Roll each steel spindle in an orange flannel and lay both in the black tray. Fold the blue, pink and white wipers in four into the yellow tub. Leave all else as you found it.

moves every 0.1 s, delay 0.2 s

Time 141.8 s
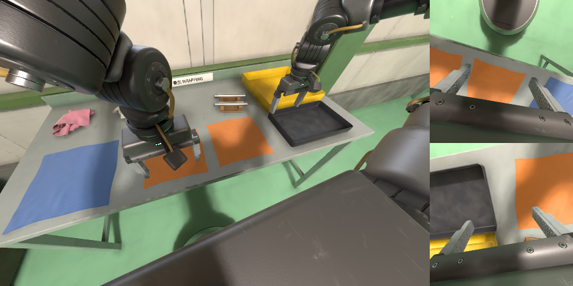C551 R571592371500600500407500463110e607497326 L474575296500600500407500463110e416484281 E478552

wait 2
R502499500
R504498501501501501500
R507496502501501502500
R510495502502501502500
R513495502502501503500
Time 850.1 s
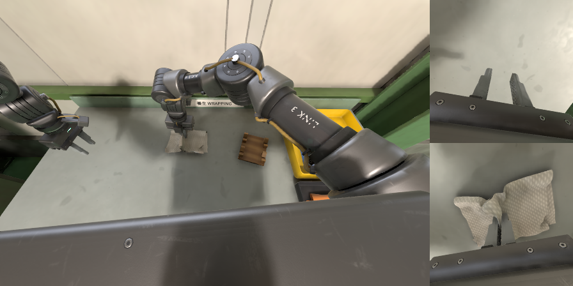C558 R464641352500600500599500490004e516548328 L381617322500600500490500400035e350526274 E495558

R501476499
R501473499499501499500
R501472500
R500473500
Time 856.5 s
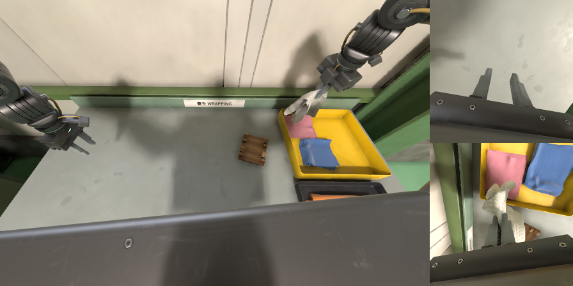C558 R597590363499599517534516407004e632512302 L381617322500600500490500400035e350526274 E495558

R545501509503508501500
R545501509503508501500
R544503509503507501500
R544505510504507501500e508508491
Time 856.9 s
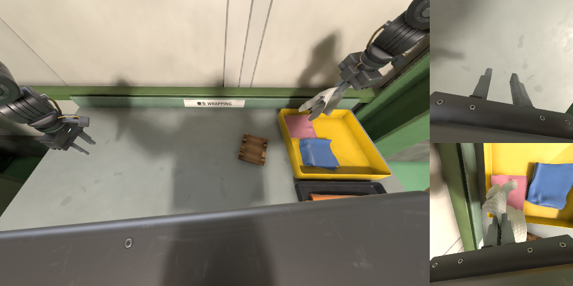C558 R616591367499598521522521405004e639517297 L381617322500600500490500400035e350526274 E495558

R543508510504507501500e507508492
R543509510504506502500e507512495
R542510510505505502500e507517498
R543512510505506501500e506519499 L500500500
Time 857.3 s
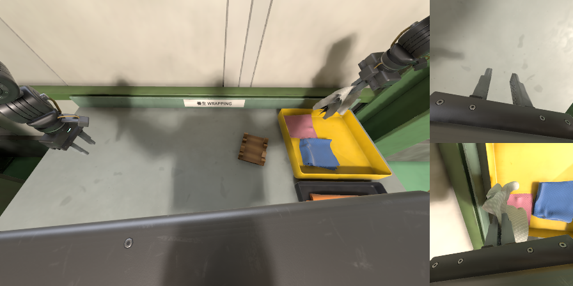C558 R635593371499597526512526404004e642521293 L381617322500600500490500400035e350526274 E495558

R541516509505506501500e505519500
R536521507506505501500e507521497
R523527503506503501500
R510531500506502501500
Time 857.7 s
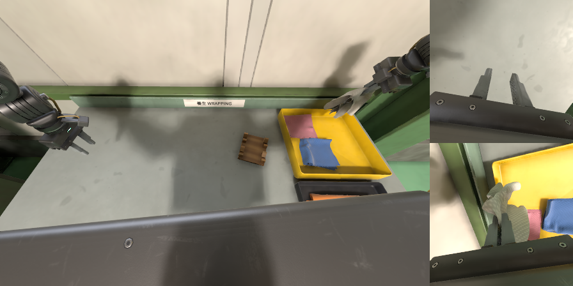C558 R652598375499595532504532405004e645528293 L381617322500600500490500400035e350526274 E495558

R502527499505501501500
R500520499503501500500
R499510499
R499504499501500500500
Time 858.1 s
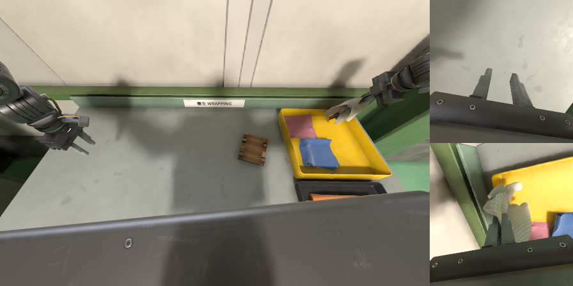C558 R659610376498592539500539408004e648536289 L381617322500600500490500400035e350526274 E495558

hold
hold
hold
hold
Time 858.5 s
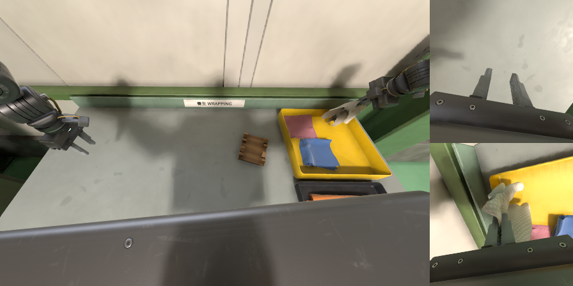C558 R659613376498591540500540409004e649538288 L381617322500600500490500400035e350526274 E495558

hold
hold
E494498
E474492
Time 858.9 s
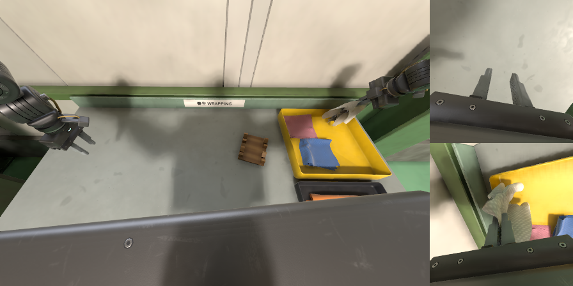C558 R659613376498591540500540409004e649538288 L381617322500600500490500400035e350526274 E495558

E442483
E407472
E381464
E367460
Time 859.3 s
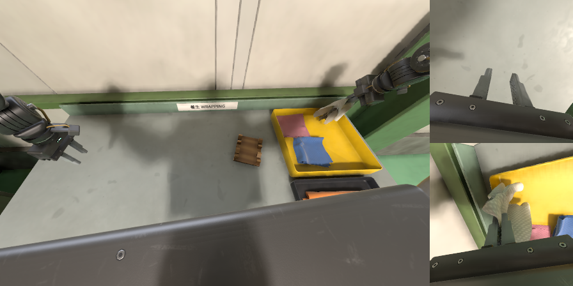C556 R645613389495591540508540409004e644538301 L373617310500600500500500400035e347527260 E490556

E368460
E384465
E414474
E450485
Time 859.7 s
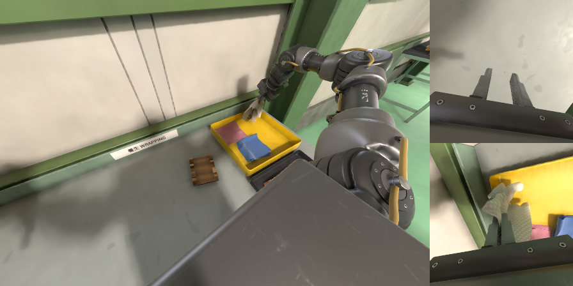C547 R548616439475591532553540426004e591541362 L353620234500600499550500413035e356529177 E459547

hold
hold
hold
hold
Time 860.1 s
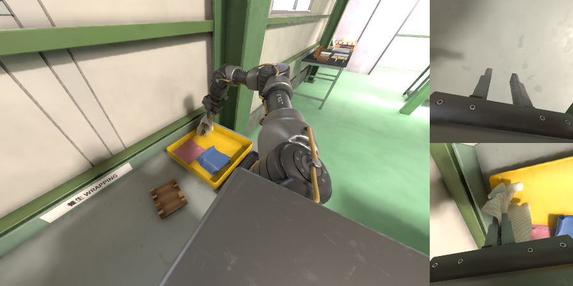C542 R486617443467591523572541444004e550542382 L359621190500600499573500432035e378531137 E443542

hold
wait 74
R497502495500501501500
R494504491
R493505489500502502500
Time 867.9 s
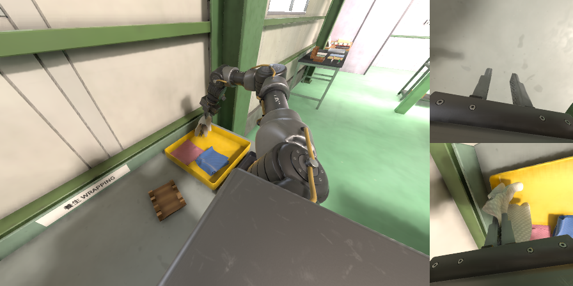C542 R484617443467591523573541445004e549542382 L360621189500600499574500432035e379531136 E442542

R494505490500502502500
R500507491500502502500
R506509494501501502500
R510510495501501503500
